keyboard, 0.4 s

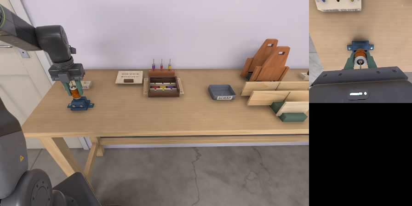R -327 421 538, 0 100 0, 100 0 10, 33. Base. Camera 1362, 1 67 75, 100 -1 0

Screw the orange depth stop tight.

> e22 x11
